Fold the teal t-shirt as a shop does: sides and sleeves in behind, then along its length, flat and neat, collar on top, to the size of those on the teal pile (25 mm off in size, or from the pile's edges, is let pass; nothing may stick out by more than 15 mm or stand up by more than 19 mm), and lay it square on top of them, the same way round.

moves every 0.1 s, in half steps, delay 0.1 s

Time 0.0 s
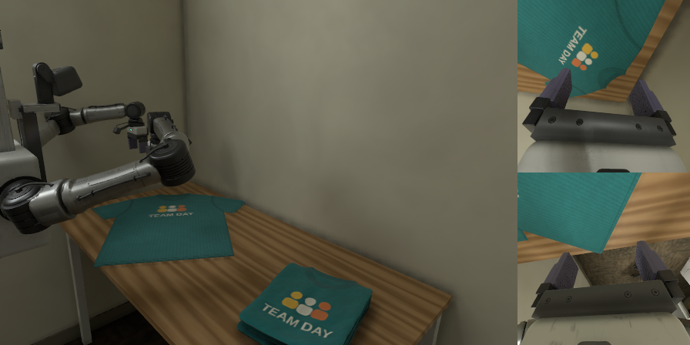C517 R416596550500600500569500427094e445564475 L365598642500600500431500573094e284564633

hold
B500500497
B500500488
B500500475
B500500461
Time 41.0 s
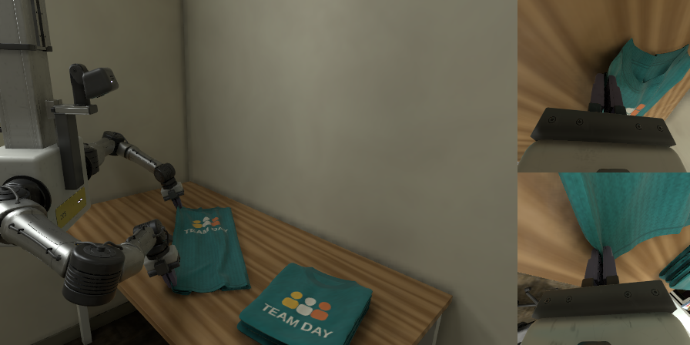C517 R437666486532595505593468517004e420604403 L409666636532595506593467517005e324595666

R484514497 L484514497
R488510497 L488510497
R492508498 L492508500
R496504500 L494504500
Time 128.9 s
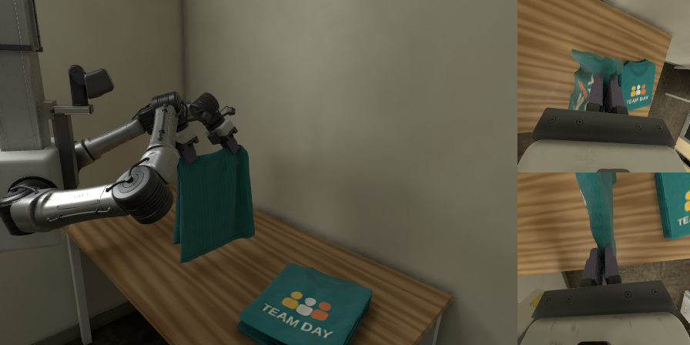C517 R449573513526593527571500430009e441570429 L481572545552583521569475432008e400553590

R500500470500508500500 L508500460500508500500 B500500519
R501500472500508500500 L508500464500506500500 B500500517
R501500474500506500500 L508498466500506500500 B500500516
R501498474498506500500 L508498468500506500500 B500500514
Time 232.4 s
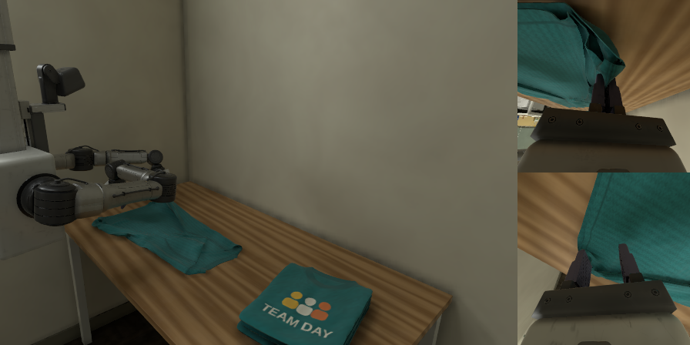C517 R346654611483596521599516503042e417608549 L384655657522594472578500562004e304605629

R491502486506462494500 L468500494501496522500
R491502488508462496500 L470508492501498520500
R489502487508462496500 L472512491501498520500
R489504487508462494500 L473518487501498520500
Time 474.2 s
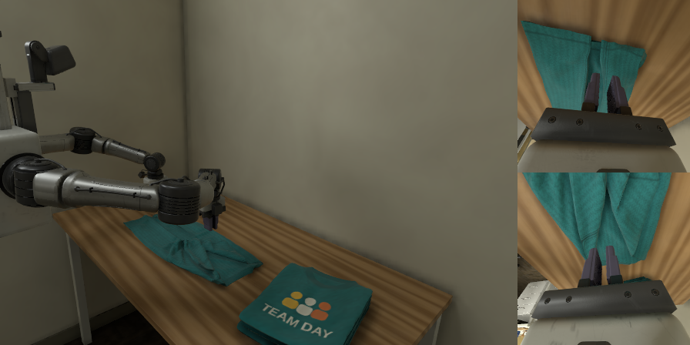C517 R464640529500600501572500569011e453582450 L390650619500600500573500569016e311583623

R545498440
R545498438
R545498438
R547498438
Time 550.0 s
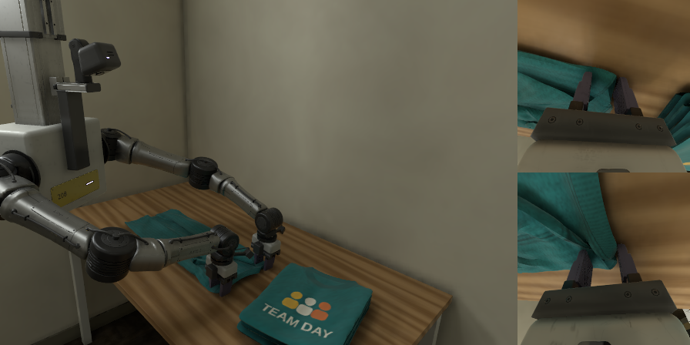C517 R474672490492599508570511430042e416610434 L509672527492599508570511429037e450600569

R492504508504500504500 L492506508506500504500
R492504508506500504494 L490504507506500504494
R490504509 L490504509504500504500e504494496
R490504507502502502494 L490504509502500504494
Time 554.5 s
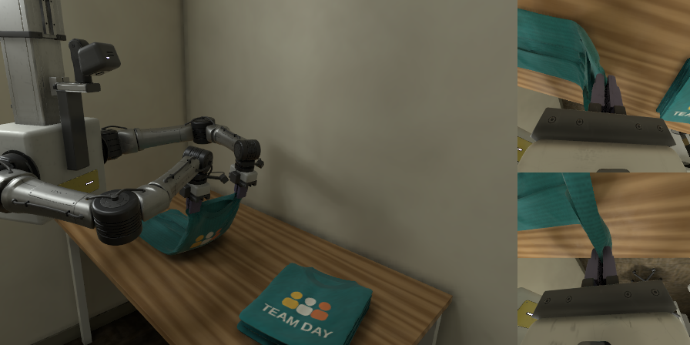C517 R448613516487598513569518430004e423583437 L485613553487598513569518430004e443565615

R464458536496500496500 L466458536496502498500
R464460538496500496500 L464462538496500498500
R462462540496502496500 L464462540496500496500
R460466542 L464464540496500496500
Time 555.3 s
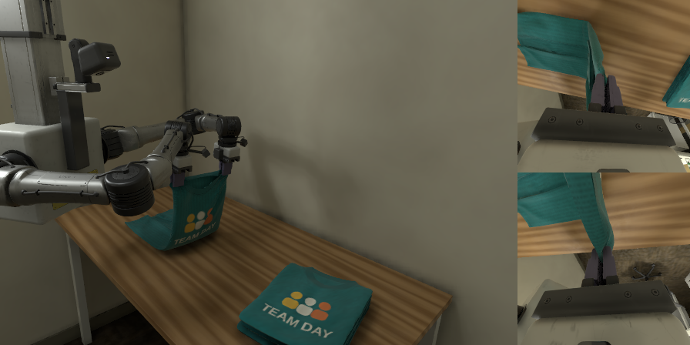C517 R431597534493600507569510428004e425568451 L468597570494600507569509428004e429561636

R464478536496500498500 L466478536496500498500
R468480532496500498500 L468478530496500498500
R475484527 L475484525498500498500
R479488521498500498500 L481488521498500498500
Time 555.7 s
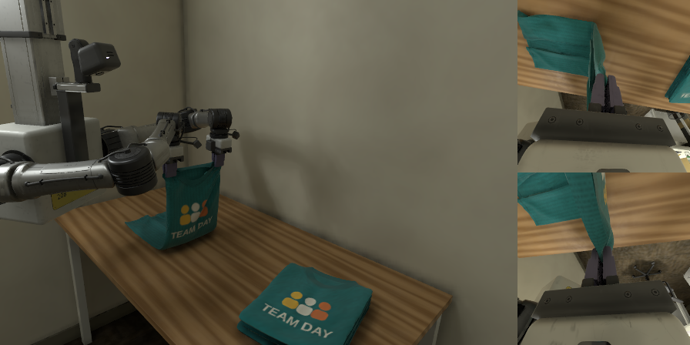C517 R424593541495600504569506428004e425563459 L461593577496600505569506428004e422562643

R485490515 L487492515
R491494510 L491494510
R496496506500500498500 L496496506
hold
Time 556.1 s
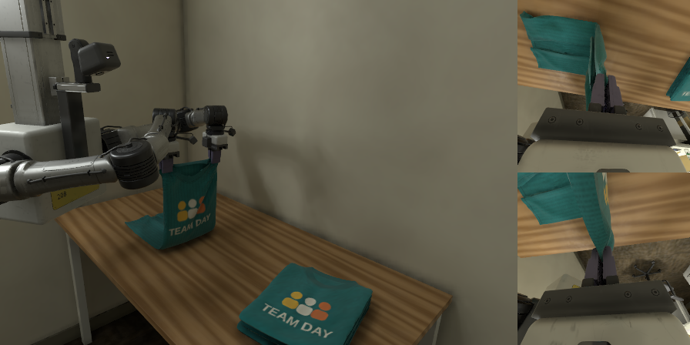C517 R422591543496600504569506428004e425561462 L459591579496600504569505428004e419563646

hold
hold
hold
hold
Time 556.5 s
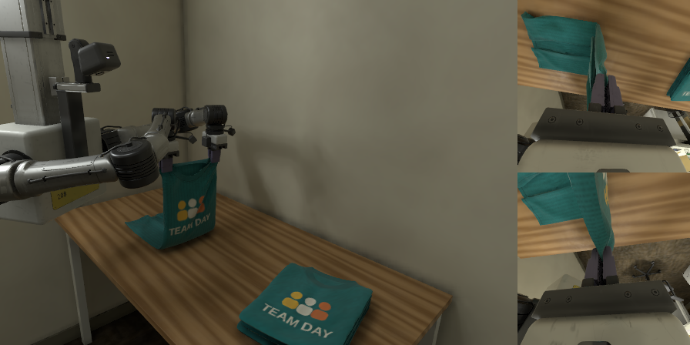C517 R421591544497600504569505428004e425561462 L459591579496600504569505428004e419563646

hold
hold
hold
hold
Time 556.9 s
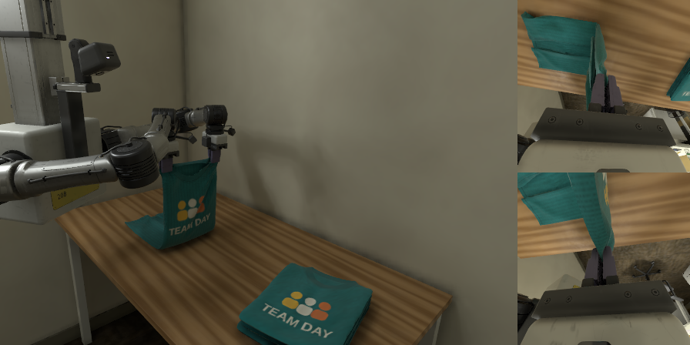C517 R421591544497600504569505428004e425561462 L459591579496600504569505428004e419563646

hold
hold
hold
hold
L502500498
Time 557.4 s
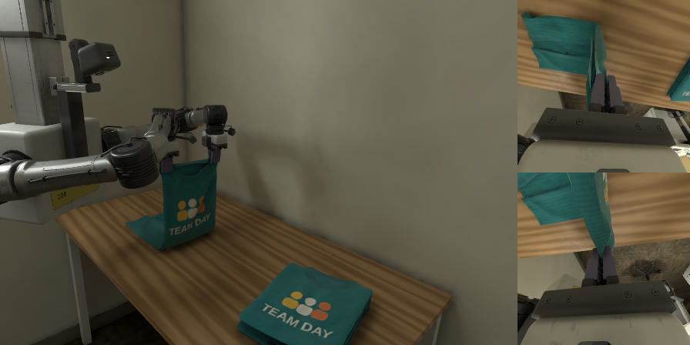C517 R421591544497600504569505428004e425561462 L459591579496600504569505428004e419563646

R502500498500502500500 B500500501
R502500496 L502500496500502498500e500492498 B500500502
R502500496 L502500494 B500500504
R500500496500502500500 L504498492500502500500 B500500505
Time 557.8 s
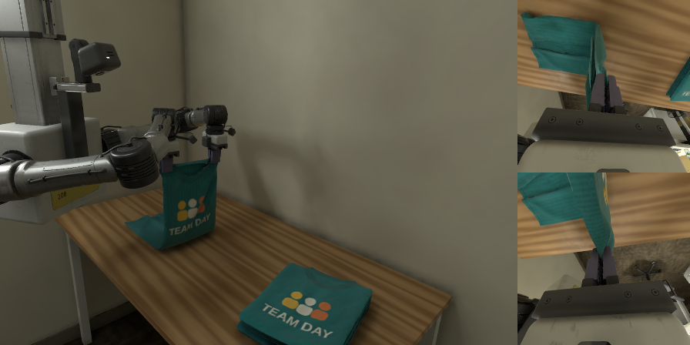C517 R422591544497600504569505427004e425561462 L459591579497600504569505427004e419561646

R500500492 L505500490 B500500505
R503500490500502500500 L507500488500502500500 B500500506
R503500490500504500500 L507500486500504500500 B500500507
R503498490 L507500486500504500500 B500500508
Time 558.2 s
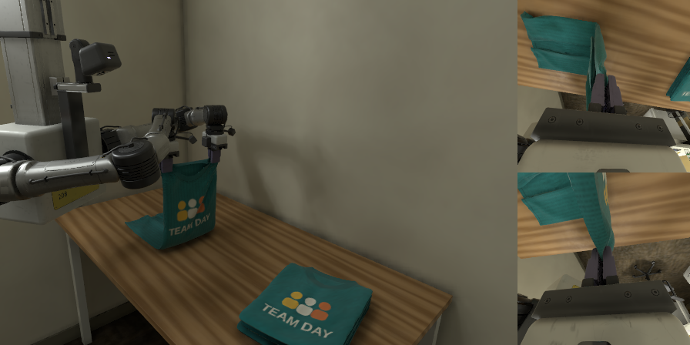C517 R421591543497600504569505427004e426561462 L459591579496600504569505428004e418561645

R503498490500504500500 L507500484500504500500 B500500509
R505500488498504500500 L509500482498504500500 B500500511
R505500486498504500500 L511500481498506500500 B500500512
R505500484500504500500 L511500481500506500500 B500500512
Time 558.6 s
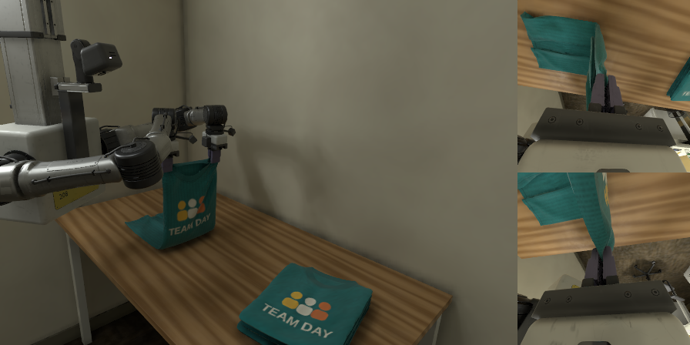C517 R422591544496600503569505428004e428561462 L459591579496600503569505427004e417560645

R505500484500506500500 L511500479 B500500512
R505500482500506500500 L511500475500504500500 B500500514
R503500482500506500500 L511498475500506498500 B500500515
R505500482500506500500 L511498473500508498500 B500500516
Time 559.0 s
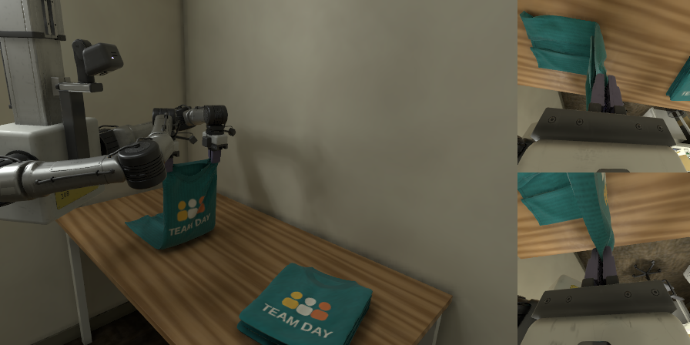C517 R422591543496600504569505428004e431562462 L459592579496600503569505428004e416560645

R505500480500506500500 L514500471500508500500 B500500516
R505500478500508500500 L516500469500508500500 B500500517
R505500476500508500500 L516500469500506500500 B500500518
R505500478500508500500 L516500469500506500500 B500500519
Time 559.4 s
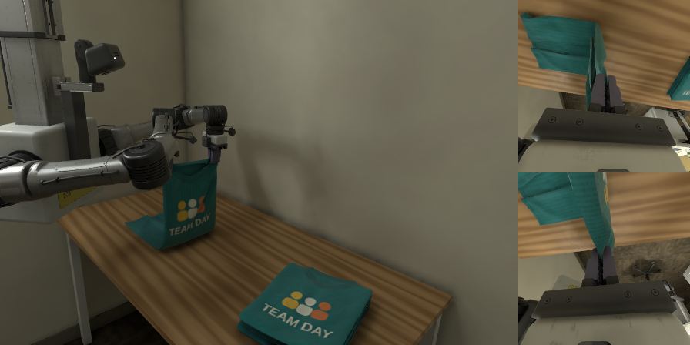C517 R422591543496600504568505427004e434562462 L459591579497600504568505427004e415559644

R505500476500508500500 L516500467500508500500e523488473 B500500519
R507500476500508500500 L516500465500510500500 B500500520
R507500474500508500500 L518498463500508500500 B500500521
R507500474500508500500 L518500463500508500500 B500500522
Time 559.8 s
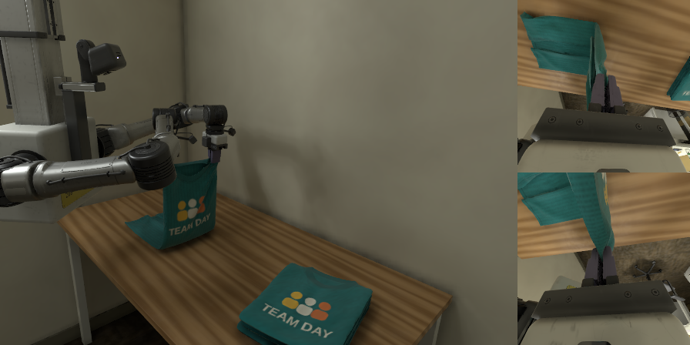C517 R422591543496600504568505427004e437562463 L459592579496600504568505427004e413557642

R507498474500508500500 L518500463500508498500 B500500522
R507498472498510500500 L518500461500510498500 B500500522
R505500472498510500500 L518500459500510500500 B500500523
R508500470500510500500 L518500459500510500500 B500500523
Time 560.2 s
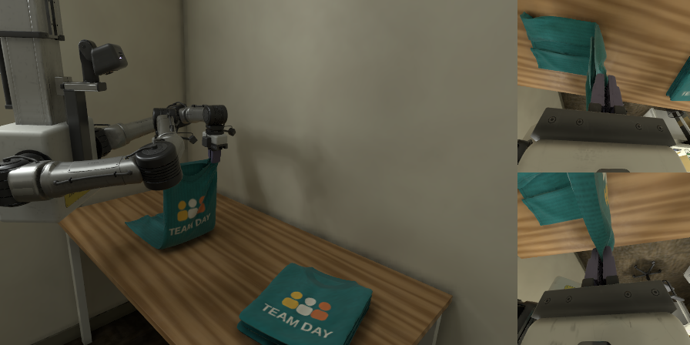C517 R422591543497600504568505427004e441562464 L460591579497600504568505427004e411556641

R508500470500508500500 L518498459500510500500 B500500524
R508500470500510500500 L520498457500510500500 B500500524
R508500470500510500500 L520500457500510500500e526490465 B500500525
R508500470500510500500 L520500457498510500500 B500500525
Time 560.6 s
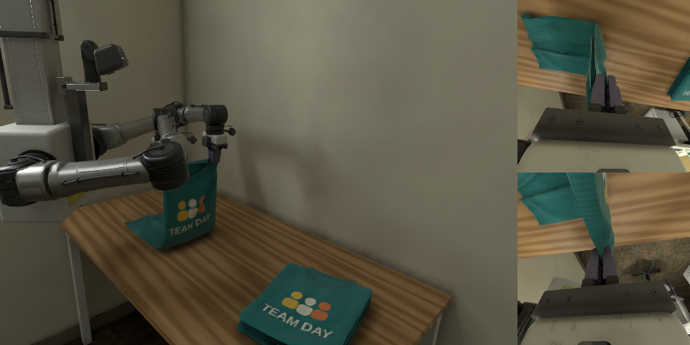C517 R422591543496600504568505427004e445563465 L460591579496600504568506427004e409555639

R508500470500510500500 L520500457498510498500 B500500525
R508500468500510500500 L520500457500510500500 B500500525
R508500468500510500500 L520500455500510500500 B500500526
R508498468500510500500 L520500453500510500500 B500500526
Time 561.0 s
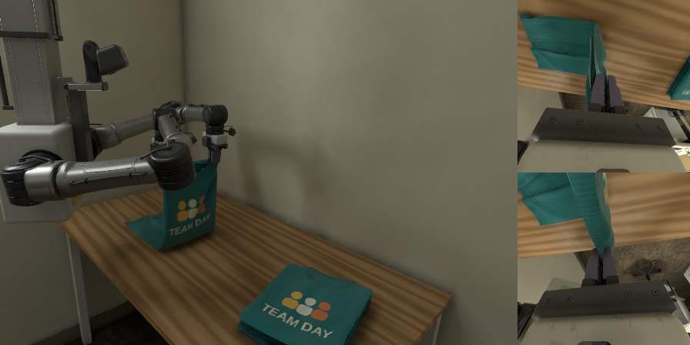C517 R422591543496600504568505427004e449563466 L460591579496600504568505427004e406555637

R508498468500510500500 L520500455500510498500 B500500526
R508500468500510500500 L520500455500510500500 B500500526
R508500468498512500500 L522498455500510500500e526492461 B500500526
R510500468498512500500 L520500453500512500500 B500500526
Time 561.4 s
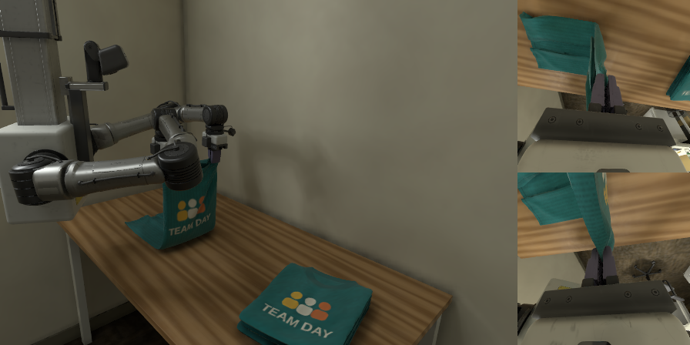C517 R422591543496600504568505427004e454564468 L460592579496600504568505427004e404555634

R508500470500510500500 L520498455500512498500 B500500526
R508500468500510500500 L520500455500510500500 B500500526
R508500468500510500500 L520500455500510500500 B500500526
R508500468500510500500 L520500455500510500500 B500500526
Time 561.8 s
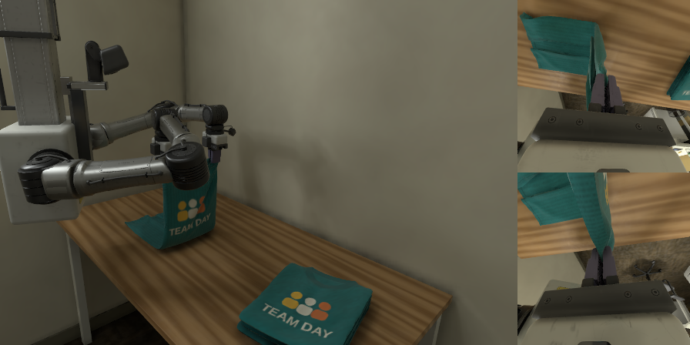C517 R422591543496600504568505427004e458564470 L460591579496600504568505427004e401554631

R508500470500510500500 L520500455500510500500 B500500525
R508500470500510500500 L520500457500510500500 B500500525
R508500470500510500500 L520500457500510500500e522496463 B500500525
R508500470500510500500 L520500457500510498500e522494463 B500500525
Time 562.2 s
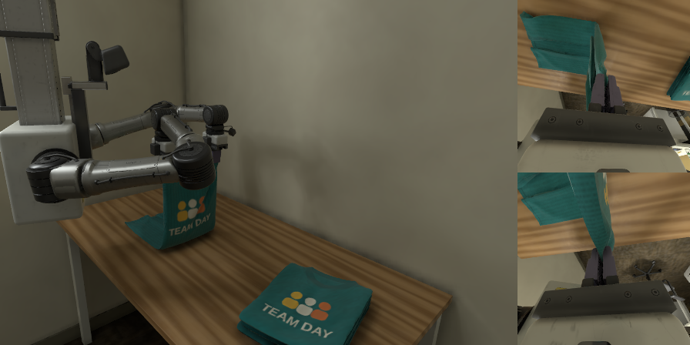C517 R422591543496600504568505427004e462564472 L460591579496600504568505427004e398554628

R508498470500510500500 L520500457500510498500e522496463 B500500524
R508498470500510500500 L518500459500510500500e522498463 B500500524
R508500470500510500500 L518498459500510500500 B500500523
R507500472500510500500 L518498461500510500500 B500500523
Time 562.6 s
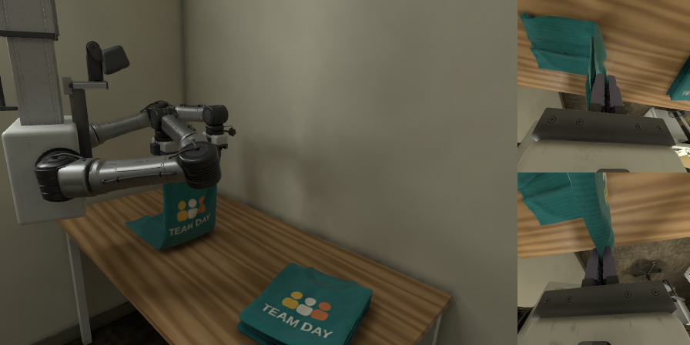C517 R422591543496600504568506427004e465564474 L460592579496600504568505427004e395554624

R507500474498508500500 L518500461500508500500 B500500522
R507500474498508500500 L518500461500508500500 B500500522
R507500474500508500500 L518500463500508500500 B500500521
R505500474500508500500 L516500465500510498500 B500500521
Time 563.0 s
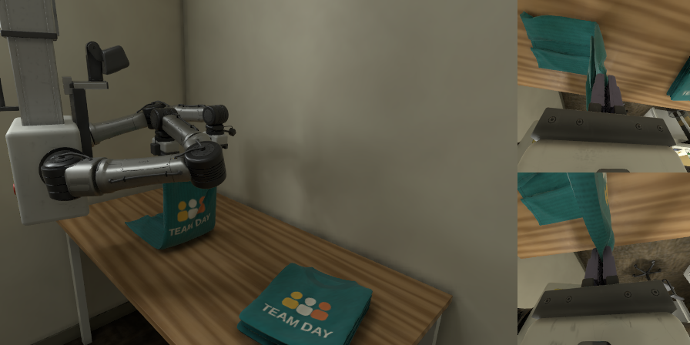C517 R422591543496600503568505427004e468565476 L460591578496600504568505427004e393554621

R505500474500508500500 L516500465500510498500 B500500520
R505500476500508498500 L516500467500508500500 B500500519
R507500478500508498500 L516500467500506500500e516496469 B500500519
R505498478500508500500 L516500469500506500500e514494471 B500500518
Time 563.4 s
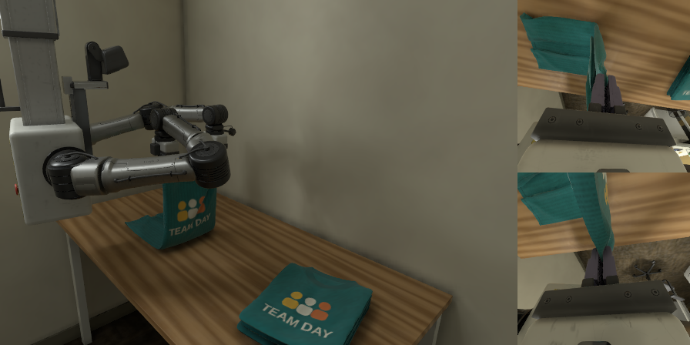C517 R422591543497600504568505427004e471565478 L460592578496600504568505427004e391554617

R505498480500508500500 L513498473500508500500 B500500517
R505500480500506500500 L513500473500508500500 B500500516
R505500480500506500500 L513500473500506500500 B500500516
R505500482500506500500 L511500473500506500500 B500500515
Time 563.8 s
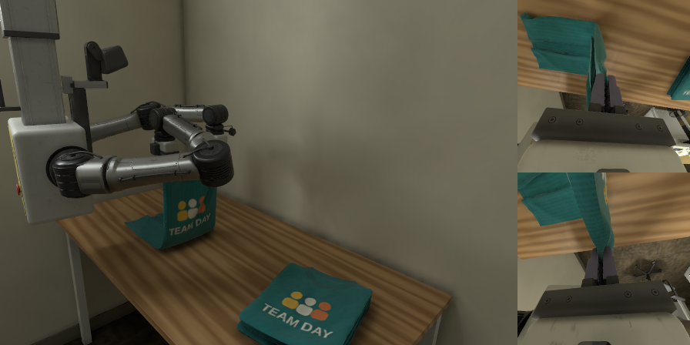C517 R422591543497600504568505427004e473565479 L460591579496600504568505427004e389554614

R505500484500506500500 L511500477 B500500514
R505500484 L511500479500504500500 B500500513
R503500486500504500500 L509500478500506500500 B500500512
R503500486500506500500 L509500480 B500500511
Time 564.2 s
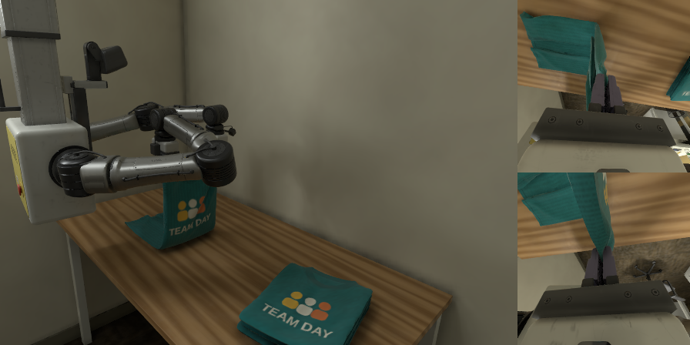C517 R422591543497600504569505427004e474565480 L460591578496600504568506427004e388555612

R503500488 L509500484500504498500 B500500510
R503500488500504500500 L509500484500504498500 B500500509
R503500490 L507498486500504500500 B500500508
R502498492498502500500 L505500486 B500500507
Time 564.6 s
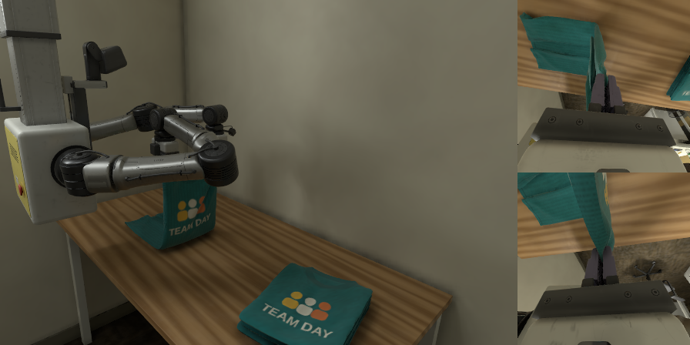C517 R422591543496600504568505427004e475565481 L460592579497600504568505427004e387555610

R502498492498502500500 L505500488500502500500 B500500506
R502500494500502500500 L504500492500502500500 B500500506
R502500494500502500500 L504500494500502500500 B500500505
R500500496500502500500 L504500494
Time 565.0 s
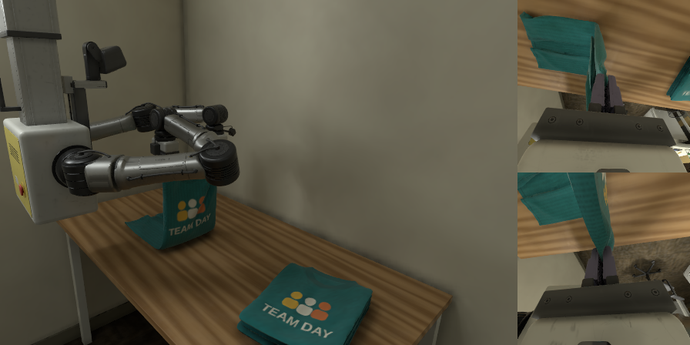C517 R422591543496600504569505427004e476565482 L460591579496600504568505427004e387555609

R500500498 B500500502
hold
R502500506 L500500506 B499500501
R505500510 L503500512 B496500500
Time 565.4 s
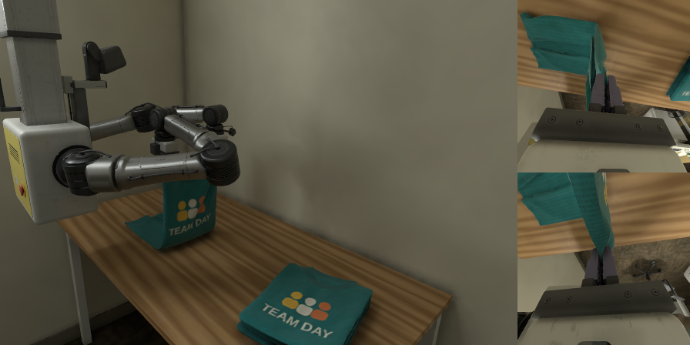C517 R422591543496600504568505427004e476565483 L460592579496600504569505427004e386555609

R509500512 L509500514 B493500500
R513500513 L513500515 B490500500
R515500515 L515500515 B488499500
R515500515 L515500515 B488499500
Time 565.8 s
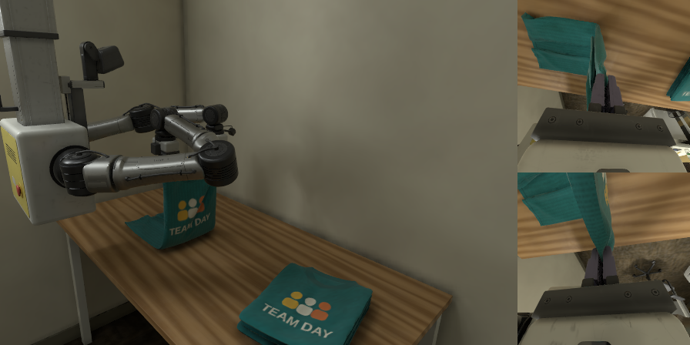C517 R422591544496600504568505427004e473566481 L459591580496600504569505427004e385556605

R513500511 L513500511 B491500500
L508500508 B495500500
hold
R504498502
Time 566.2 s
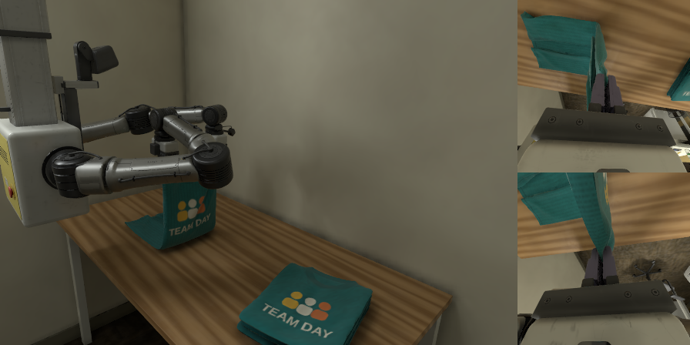C517 R421592543496600504568505427004e472566479 L459592579496600504569506428004e383556601

hold
hold
hold
hold
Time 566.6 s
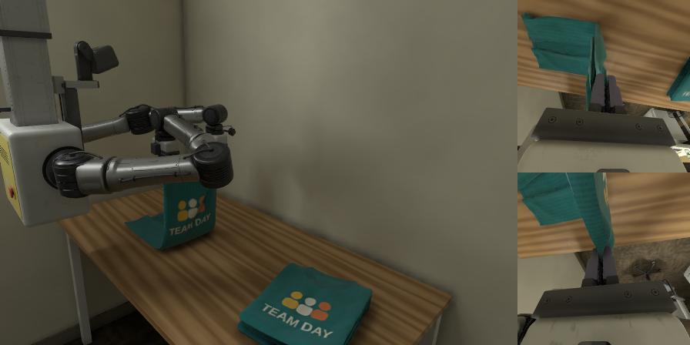C517 R422591544496600504568505427004e472566480 L459592579496600504569505427004e384556601

hold
hold
hold
R498500502 L498502502
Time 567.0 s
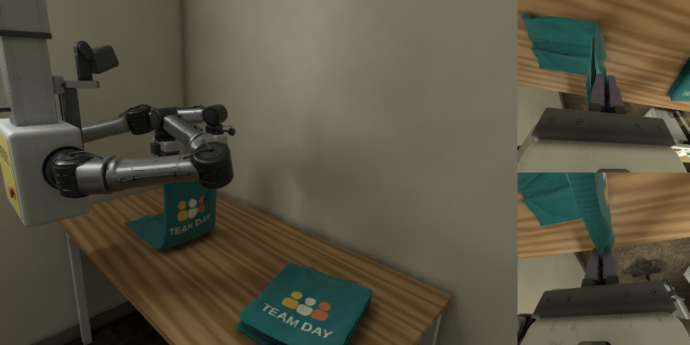C517 R422591544496600504568505427004e472566480 L459592579496600504569505427004e384556601

R496502504 L496504504
R494506508498500498500 L494506508498500498500
R490508509496500496500 L490508509496500498500
R485510515496500496500 L485512515496500496500
